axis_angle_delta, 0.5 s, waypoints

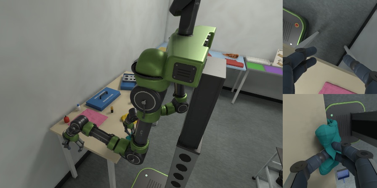R 305 -70 36, -21 1 -98, -98 4 21, 0, tips 0 -3 145, 12 11 146, -12 11 146. L 518 284 162, 0 0 -100, 93 37 0, 50, tips 0 34 145, 12 -33 147, -12 -33 147. Base. Camera -83 687 1014, 32 -76 -56, -90 -42 6

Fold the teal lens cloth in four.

right position: 5.3 -0.1 -0.5; rotation: -0.02 1.00 -0.01 4.6; thumb: 0.0 2.8 -1.9; index: 0.0 -2.3 -1.2; middle: 0.0 -2.3 -1.2
left position: 0.0 0.0 0.0; gripper: 5.1; thumb: 0.0 0.0 0.0; index: 0.0 -0.1 0.0; middle: 0.0 0.0 0.0
base: 0.0 0.0 0.0
